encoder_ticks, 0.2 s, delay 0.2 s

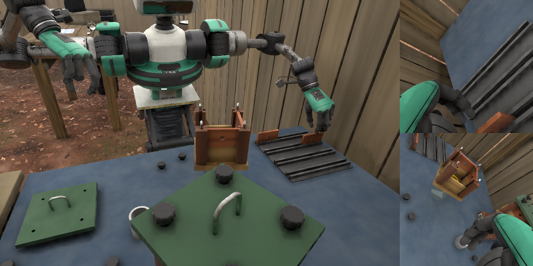R joints 133 89 -89 121 115 -80 -22, 405 -281 294, 13 -7 -99, 54 84 1, 44, tips 15 17 125, 23 76 126, 7 76 125, -10 40 66, -22 39 60. L joints 113 103 -107 121 60 -56 23, 452 460 84, 1 21 -98, -100 0 -1, 24, tips 15 -27 125, 23 -66 126, 6 -67 125, -10 -40 66, -21 -39 59. Torso joints 198. Base. Camera 1057 -170 513, -82 26 -51, 30 95 0
3556,3065,1032,3429,3358,1143,1792,44,15,17,125,23,76,126,7,76,125,-10,40,66,-22,39,60,3338,3221,825,3429,2729,1410,2308,24,15,-27,125,23,-66,126,6,-67,125,-10,-40,66,-21,-39,59,198,0,0,2048

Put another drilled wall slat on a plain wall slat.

3556,3065,1032,3429,3358,1143,1792,44,15,17,125,23,76,126,7,76,125,-10,40,66,-21,39,59,3311,3209,799,3425,2678,1441,2366,24,15,-26,125,23,-66,126,6,-67,125,-10,-40,66,-22,-39,59,198,0,0,2048
